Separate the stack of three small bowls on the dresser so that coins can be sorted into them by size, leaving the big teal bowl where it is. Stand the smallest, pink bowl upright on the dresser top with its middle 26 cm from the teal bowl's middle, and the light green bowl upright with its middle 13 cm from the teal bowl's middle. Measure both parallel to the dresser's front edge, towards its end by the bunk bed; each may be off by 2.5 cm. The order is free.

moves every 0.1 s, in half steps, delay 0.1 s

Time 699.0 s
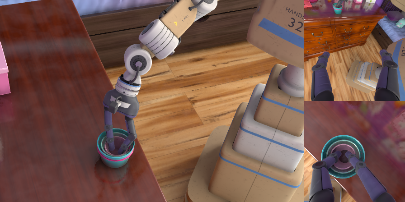C547 R500745439475585455409495542012t500456648i500484647e552683517 L653699469421560513499478597126t500575646i500426647e751686452

R507502503494498490500
R503502505490500487500
R503502505489500486500
R505502504494500490500
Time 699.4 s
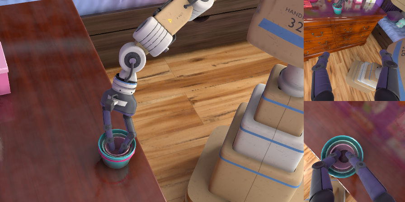C547 R500745439482585450409506541012t500456648i500484647e550684519 L653699469421560513499478597126t500575646i500426647e751686452

hold
hold
hold
R507502503494498494500
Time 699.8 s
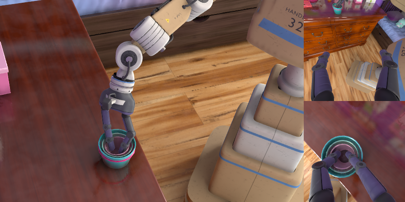C547 R500745439483585449409507542012t500456648i500484647e550684518 L653699469421560513499478597126t500575646i500426647e751686451

R505502504491498489500
R504502507492500486500
R506502506493500488500
R505502504493500488500
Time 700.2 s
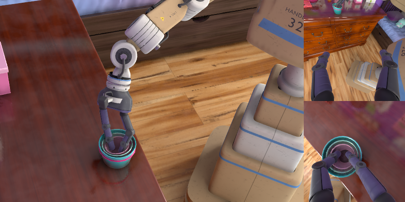C547 R500745439490583445410516541012t500456648i500484647e548685520 L653699469421560513499478597126t500575646i500426647e751686452

R507504503493500488500
R507504503
hold
hold
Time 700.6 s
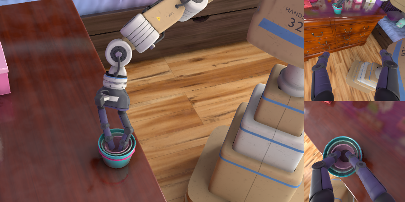C547 R500745439494582443411521540012t500456648i500484647e547686520 L653699469421560513499478597126t500575646i500426647e751686452

R508500502503500505500t500495498
R508498502506500510500
R507494503508500514500t500495498
R505492504509500515500t500494498
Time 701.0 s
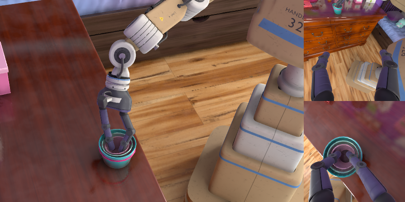C547 R500745439488584446410513541013t500457646i500486648e548684519 L653699469421560513499477597126t500575646i500426647e751686452

R505490504509500515500t500491499
R506490506509500515500t500488499
R506490506508500514500
R506492506507500512500
